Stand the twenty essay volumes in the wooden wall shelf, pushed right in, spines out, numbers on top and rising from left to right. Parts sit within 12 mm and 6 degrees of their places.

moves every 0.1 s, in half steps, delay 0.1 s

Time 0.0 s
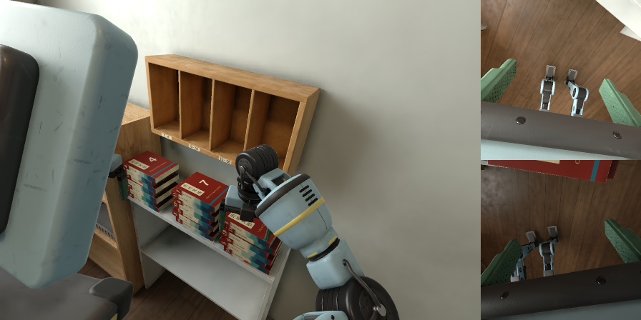C531 R514618349500600500598500482110e557595293 L413618375500600500598500481110e342581354

hold
B500501500
B500504499
B501508497
B501512496
B501515495
B501518494
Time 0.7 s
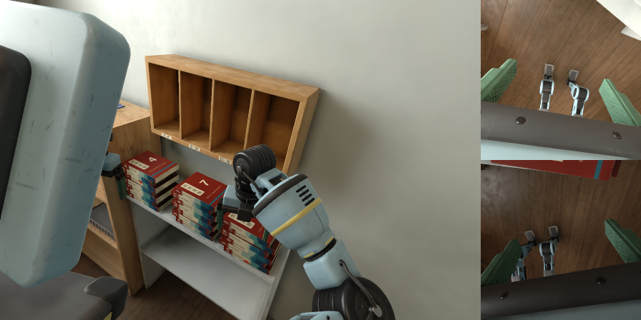C531 R512618349500600500598500481110e554595293 L411618376500600500598500481110e339581356

B502522493
B502525492
B502528491
B503531490
B503533489
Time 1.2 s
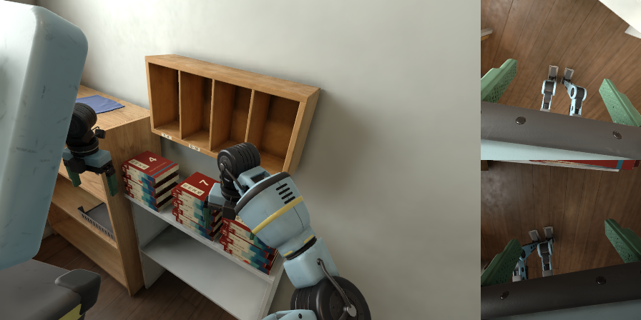C531 R503618350500600500598500478110e544595293 L403618379500600500598500478110e331581361

B503535488
B503536488
B503538488
B503539487
B503539487
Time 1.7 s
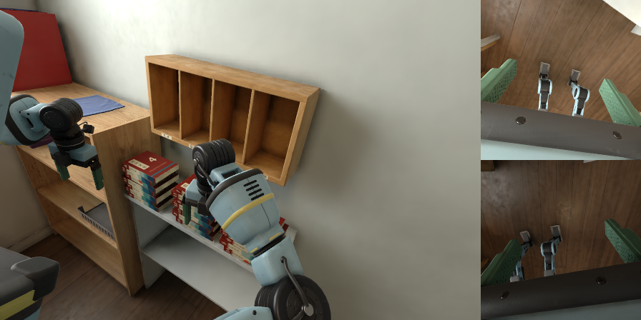C531 R489618351500600500597500474110e528595292 L390618385500600500597500474110e318581370

B504539487
B504538488
B503538488
B503537488
B503536488
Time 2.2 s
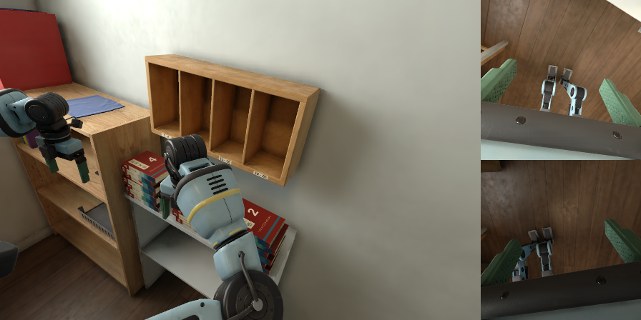C531 R474618354500600500595500470110e510595293 L377618392500600500595500469110e304581380

B503534488
B502532489
B502529491
B502526492
B502523492
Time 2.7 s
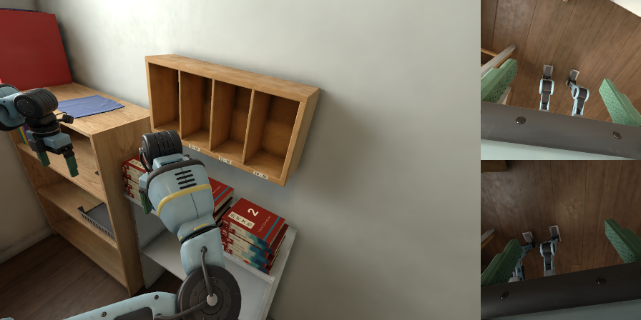C531 R461618356500600500594500466110e494595294 L366618399500600500594500465110e292581390

B502520493
B501516495
B501513496
B501509497
B501506498
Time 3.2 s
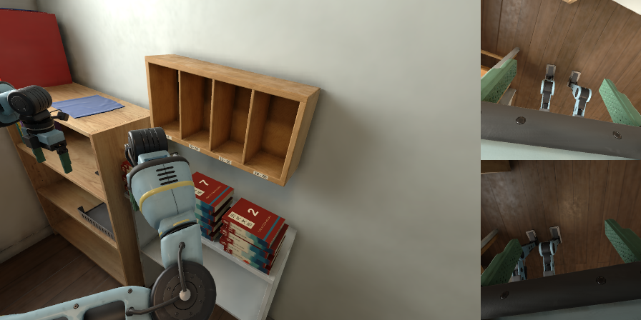C531 R454618358500600500593500464110e486595295 L359618403500600500593500463110e286581396

hold
hold
hold
hold
R498500500
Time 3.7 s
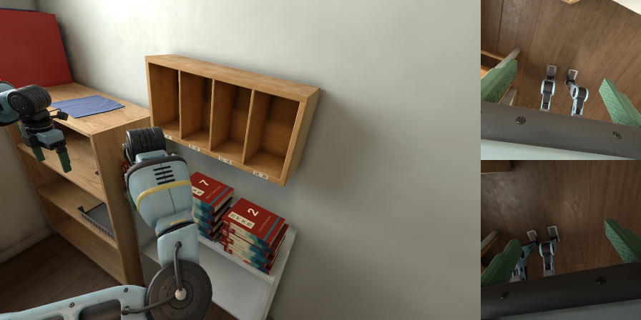C531 R453618358500600500593500463110e485595295 L359618403500600500593500463110e285581397

R494502499499502504500
R492502499501504508500
R488502498501506510500
R482502496500508514500
R477504495501510518500
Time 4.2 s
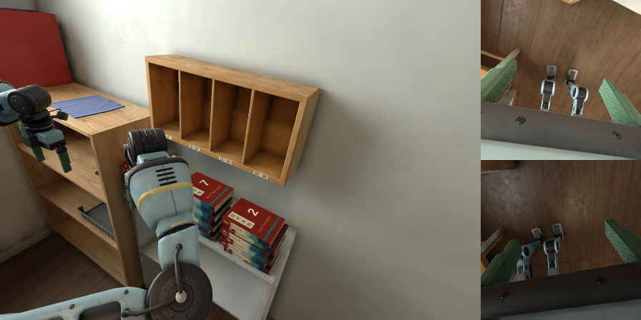C531 R451618358495600500592505461110e485596295 L359618403500600500593500463110e285581397

R475502494501512520500
R471500494499516524500
R465498491498518528500
R461494490496520530500e507504477
R459490490495522534500
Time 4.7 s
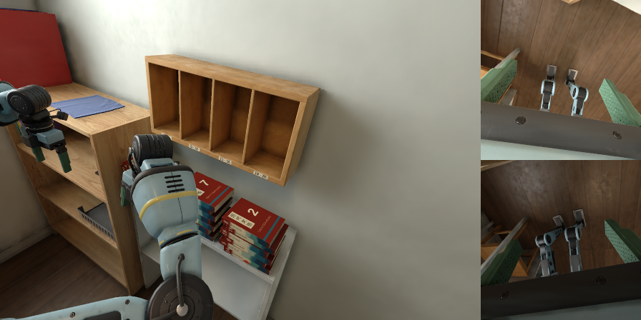C531 R444618356475597502583523449110e486599291 L359618403500600500593500463110e285581397

R457484490493524537500
R455478488490526541500
R455470488488528545500
R456462486483530548500
R455454488479532550500
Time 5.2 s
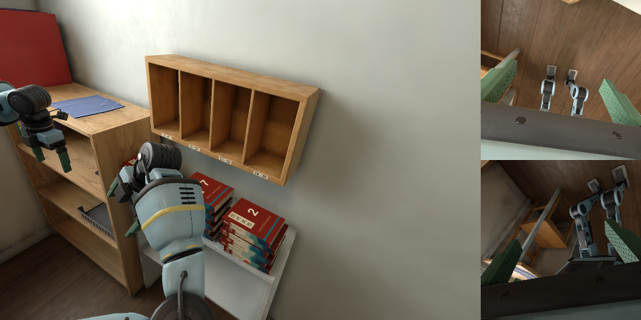C531 R432613353443582505557543430110e487601285 L359618403500600500593500463110e285581397

R459446488474534553500
R465436489472534555500
R473426490468534558500
R479420493461534561500
R488414498457532563500
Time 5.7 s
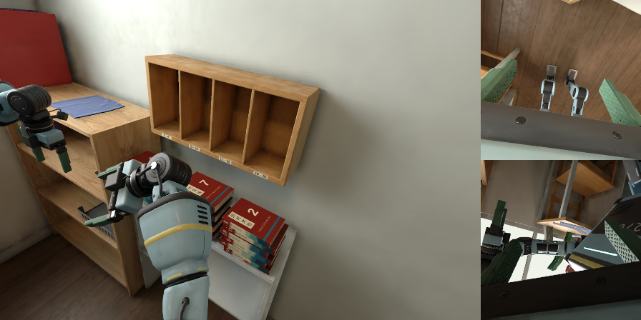C531 R422597350413548512509539408110e488603275 L359618403500600500593500463110e285581397

R500408502453530564500
R512406504448528567500e499504462
R521406507444526571500e500504460
R533410513441524573500e498498457
R546412517439520574500e498494459
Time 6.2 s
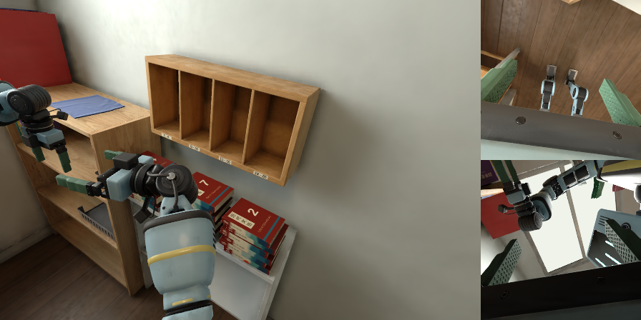C531 R423573350404499528473486405110e489603265 L359618403500600500593500463110e285581397

R558416520437516576500e498488459
R565428525435512578500e497486463
R571438528434510582500e495484463
R578450531434510584500e493484461
R582464536433508586500
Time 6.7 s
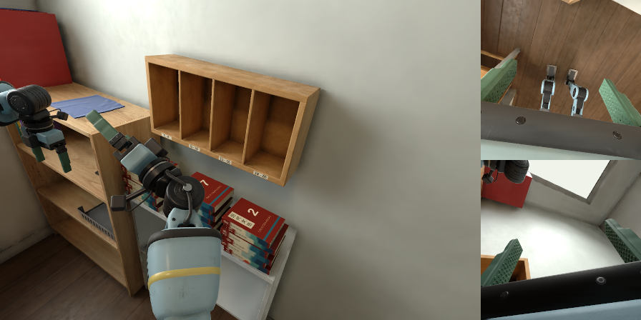C531 R439553356425461554495422437110e488600254 L359617403500600500593500463110e285581397

R582478538435506586500
R581492540435508588500
R576506537438510584500
R562520531445510577500
R551530525450512568500
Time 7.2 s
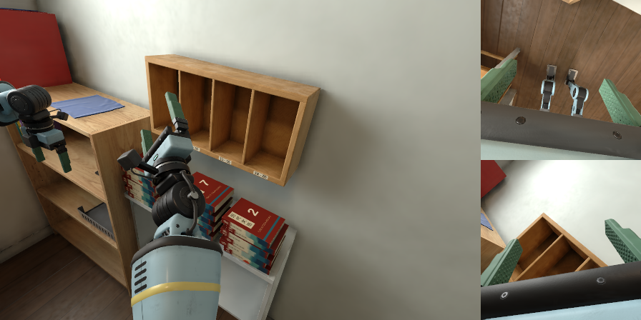C531 R460548366465459585561422487110e486594246 L359618403500600500593500463110e285581397

R540538520451514560500
R529540512455514550500
R522544505458514543500
R512546498460514537500
R507546491461514533500
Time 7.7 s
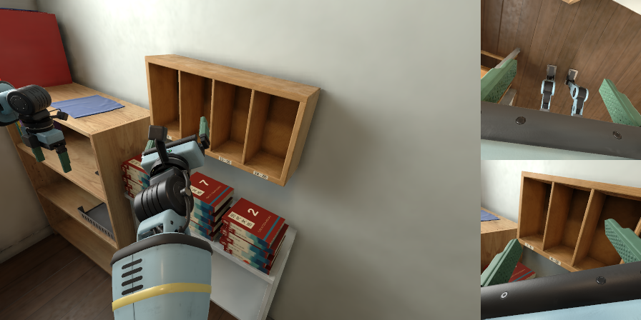C531 R470559370492489599592462504110e486592244 L359618403500600500593500463110e285581397

R500548486462514527500
R497550481462514523500
R493548475463512521500e501500504
R492548471463512519500e501498504
R491546466463512517500
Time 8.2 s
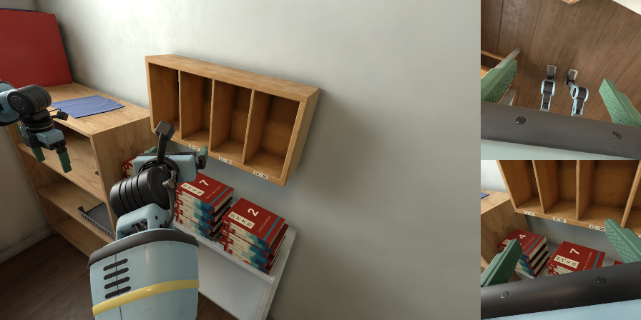C531 R470571366503523597599488500110e486591245 L359618403500600500593500463110e285581396

R489544464466512515500
R487542460466512513500
R488540458468510512500
R490536456468510510500
R492532454469510508500
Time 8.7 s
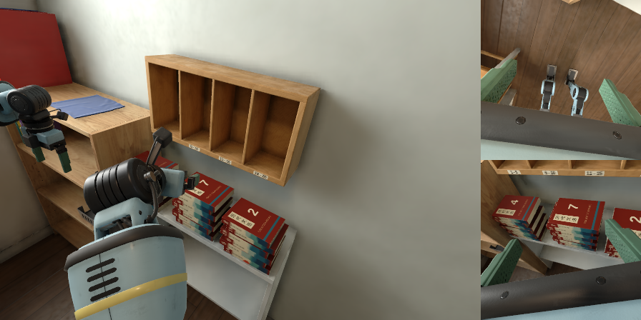C531 R467583355508553585600500491110e486592246 L359618403500600500593500463110e285581396

R492528454473510506500
R492528456475510505500
R492524456475508503500
R494520459475508503500
R495516461478508501500
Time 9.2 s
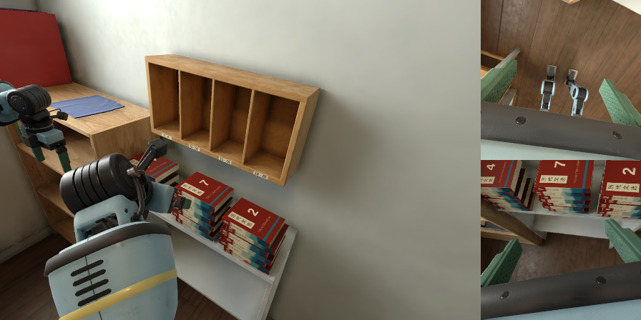C531 R465590343512573568598502481110e487592248 L359618403500600500593500463110e285581396

R495516465482506501500
R497514467484506500500
R498510469486506500500
R499508476488504500500
R499506480490502501500
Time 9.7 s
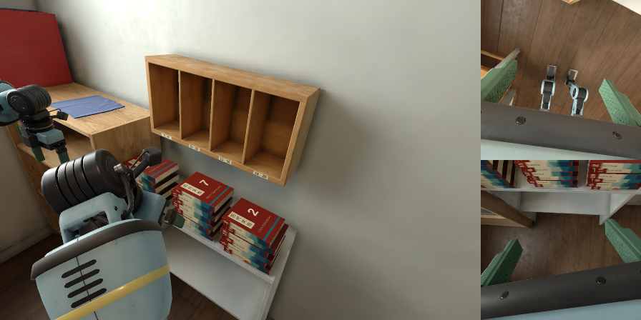C531 R464594334515583554597499475110e487592249 L359618403500600500593500463110e285581396

R500504484492502499500
R500502488494502499500
R499502494496502499500
hold
hold
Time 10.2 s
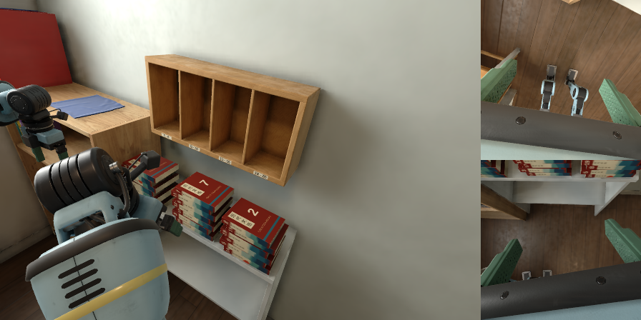C531 R463595330516586548596497473110e487593250 L359618403500600500593500463110e285581396

R500500500500500500460
R500500500500500500460
R500500500500500500460
R500500500500500500460
R500500500500500500460
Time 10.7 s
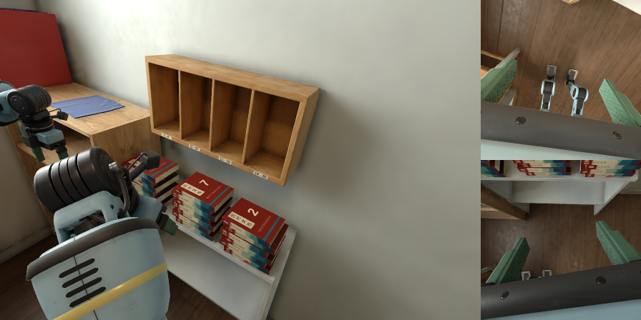C531 R463595330517586548596496473082e487593250 L359618403500600500593500463110e285581396

R500500500500500500469
hold
hold
hold
hold
R500502516506502497500 L487500504e486492498
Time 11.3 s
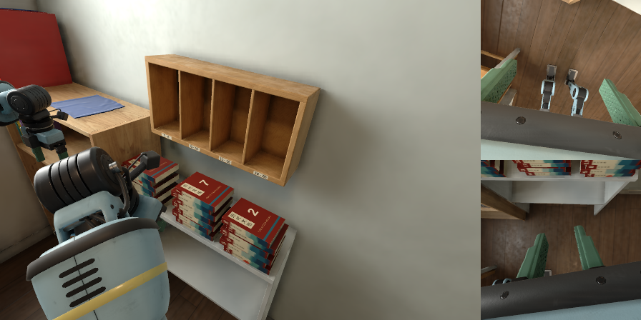C531 R463595330517586548596496473036e487593250 L359618403500600500593500463110e285581396

R501506536517504494500 L472500510e469478494
R500510569532508490500e503516510 L451500517
R503514593542510486500e503524525 L436500521
R503514607549512483500e505538539 L428498524
R501514607549512483500e502552557 L428502526
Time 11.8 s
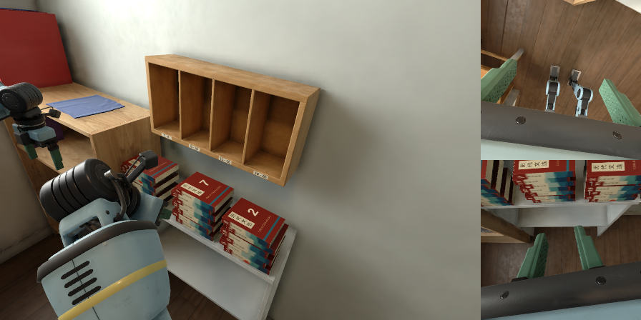C531 R464597343525573563594496467036e488596254 L349617406500600500593500463110e275578395

R501512605549512483500e499562564 L428500524
R500510601549512485500 L430500523
R499508583542510486500 L441500520
R498506556530508490500 L457500516
R500504530517504494500 L477500507
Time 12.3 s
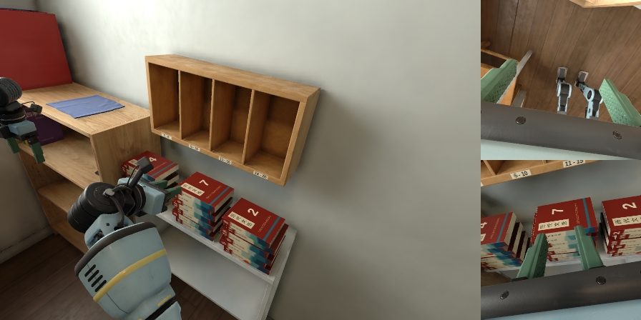C531 R464600370541537583590499456036e487613271 L331618413500600500593500463110e259581391

L492500503
L498500500
hold
hold
R508500497499500496500
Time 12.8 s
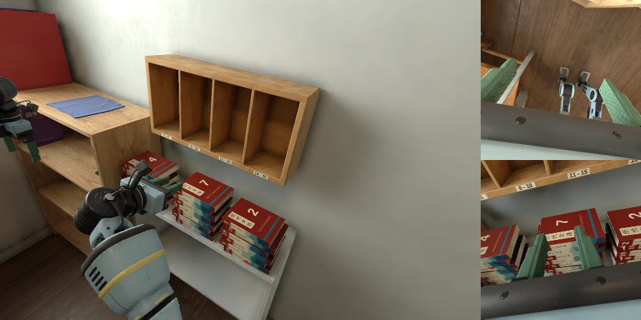C531 R464601374544529585589500454036e486616273 L328618414500600500593500463110e257581390

R519500491498500488500
R537504481496498473500
R552510477494496457500
R562514472492496444500
R565520469489496438500
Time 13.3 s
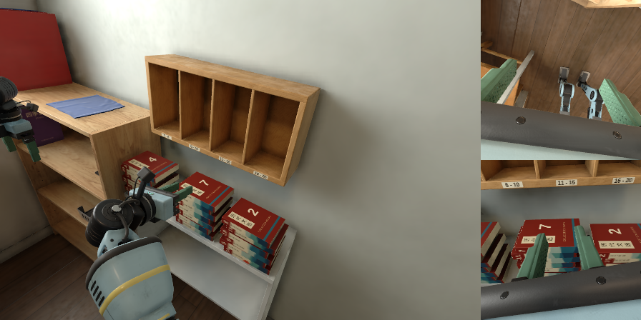C531 R473602370548521585587477456036e487611263 L328618413500600500593500463110e257581390

R568522477489494438500
R570522492490494440500
R562520503493496451500
R545514510495498467500
R527508510496498483500
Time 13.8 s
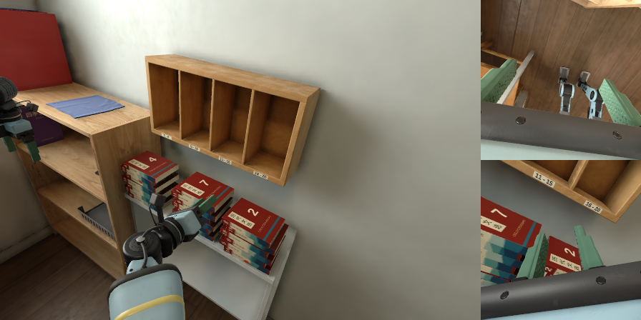C531 R490607367551502586565433464036e486598246 L328618414500600500593500463110e257581390

R512502504499500494500
hold
hold
R500500500500500500500
R500502500497500494500
R502506500492500485500
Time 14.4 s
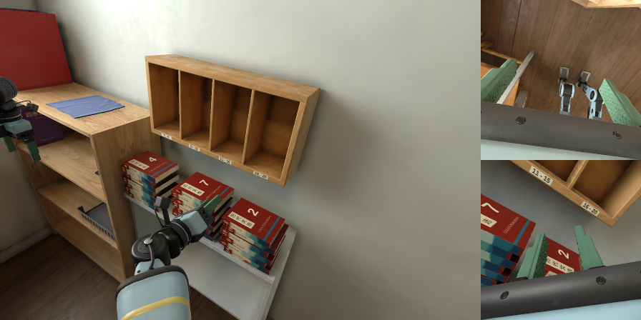C531 R493608367550501586561429465036e486599246 L328618414500600500593500463110e257581390

R504526499482502471500
R506550499475502460500
R506570499470502451500
R506580499469502449500
R506584497471502449500
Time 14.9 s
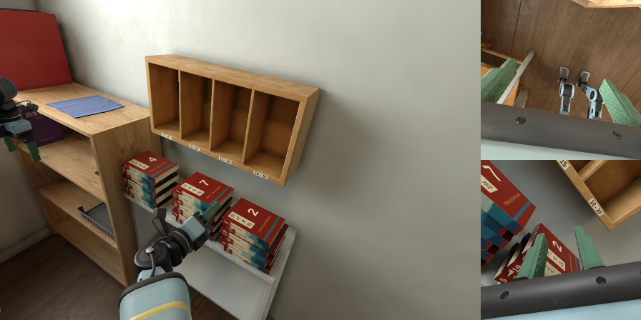C531 R494617367552501586537409479036e486602247 L328618414500600500593500463110e257581390

R505580497472500454500
R502560498478502467500
R502538500487502480500e499516508
R500520500493500489500e501502508
Re500500502
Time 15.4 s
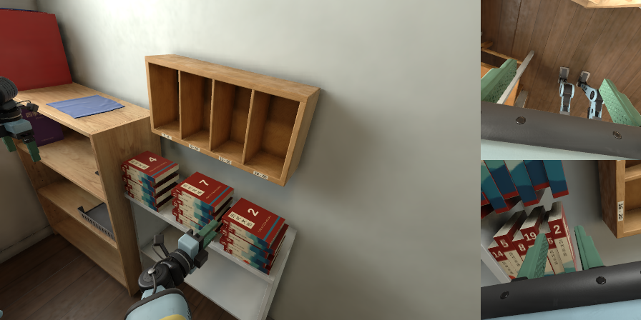C531 R495635367553501585502400500036e485610249 L328618414500600500593500463110e257581390

hold
hold
R508502517
R517502535500500502500
R526502546
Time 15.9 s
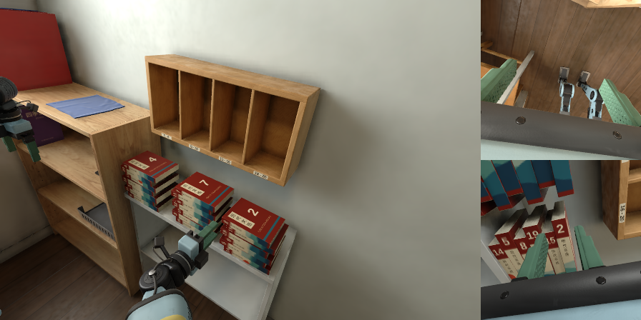C531 R495636368553501585500400501036e485611250 L328618413500600500593500463110e257581390

R529498551
R530498547
R527500540
R516500527
R510500516500500500464e500504512
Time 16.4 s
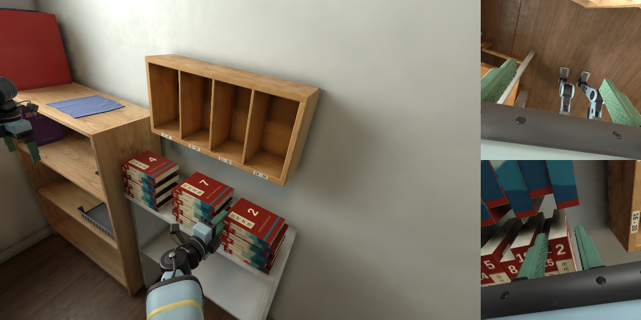C531 R503636380553501585501400501036e485619259 L328618414500600500593500463110e257581390

Re501498508
hold
R500498500
hold
hold
R497488494
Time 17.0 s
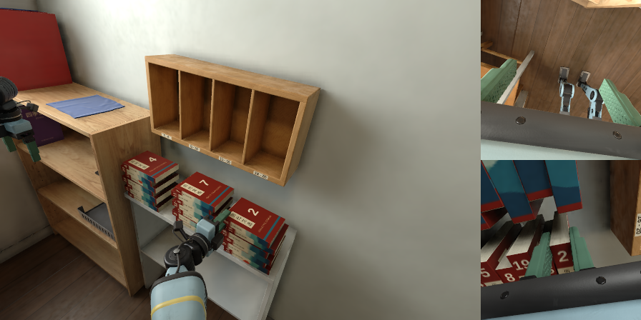C531 R504636382553501585501400501023e485620260 L328618414500600500593500463110e257581390

R492474487502500502500
R485448480507500509500
R473426480514500516500
R452408493520500527500
R432402513525498538500
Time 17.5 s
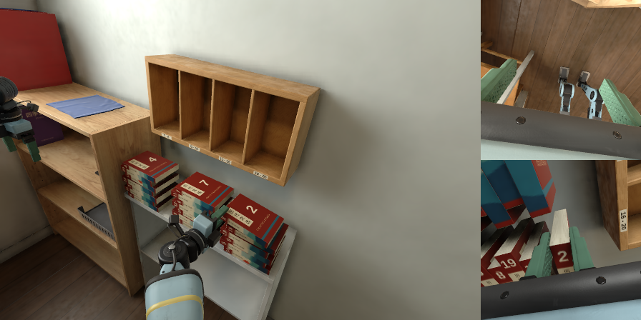C531 R501627378553502585510401496023e486614257 L328618414500600500593500463110e257581390

R419402533529498540500e501518553
R413406544529500540500
R412410550527500538500
R412414552527498536500
R408416554527498538500e468530627
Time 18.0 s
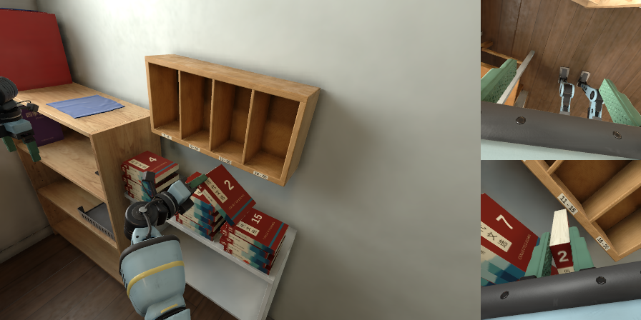C531 R480602387553503585547415474023e485620273 L328618414500600500593500463110e257581390

R408418552525498538500
R408418554525498536500
R408422554525498536500
R406422553525500536500
R406422553525500536500e417478618
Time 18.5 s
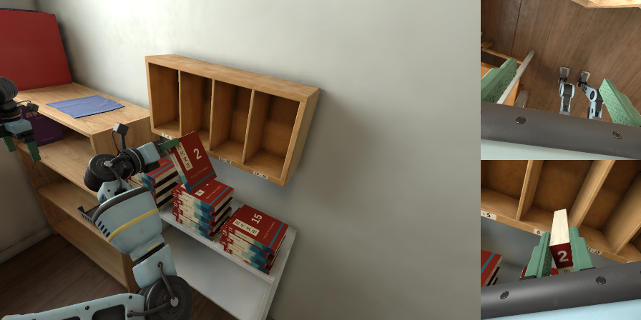C531 R455581401551503586573446458023e471625309 L328618414500600500593500463110e257581390

R406424553525500536500e413468605
R406424553525498536500e406462594
R408428552523498536500e404458581
R414434549522500533500e408458566
R434450535517500525500e429466545
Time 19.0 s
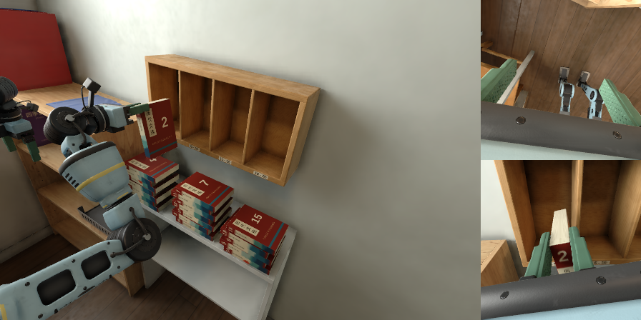C531 R430561416550502586585485450023e446616337 L328618414500600500593500463110e257581390

R456468522512500514500e456478524
R481484509
R495494503502500500500
hold
hold
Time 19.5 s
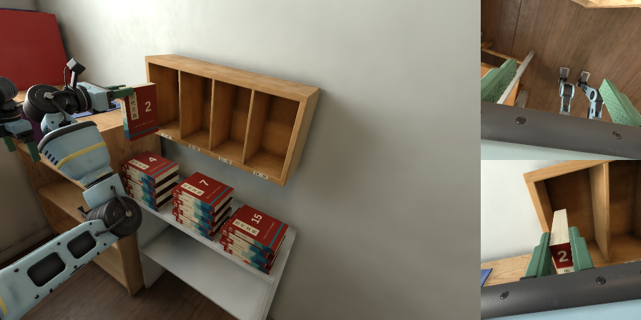C531 R420554422551501586586500449023e435610344 L328618414500600500593500463110e257581390

R508500515502498498500
R515502534
R529504555
R537504568
R541504570
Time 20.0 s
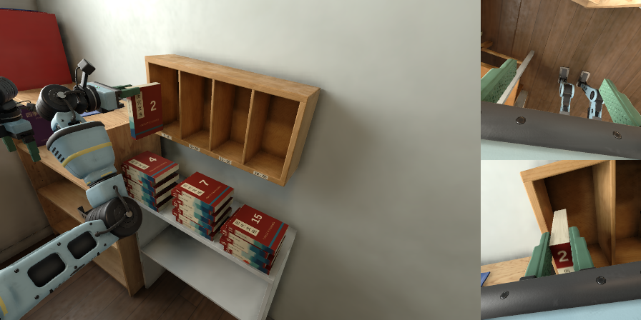C531 R423555429550501587587500450023e435609344 L328618414500600500593500463110e257581390

R539502566
R530500549e501478504
R518498531
R508500515
R503508508500500500514
